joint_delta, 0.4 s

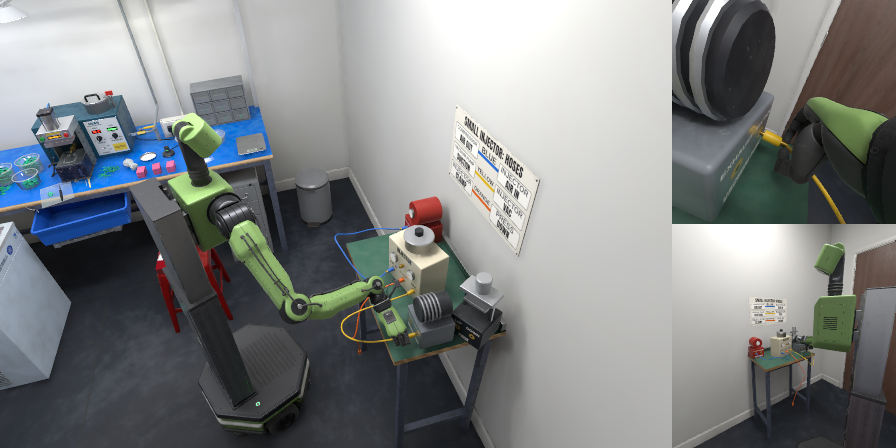R joints -1 51 81 -85 116, 380 -646 834, 19 -29 -94, -38 -90 21, 1, tips 17 34 107, 19 55 108, 7 43 74, -10 41 66. Torso joints 714. Base. Camera -265 -1254 2131, 42 63 -65, 79 -60 -7

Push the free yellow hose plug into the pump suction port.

R501500499500500499t502510495i502490495m500500499r500500499 B500500500
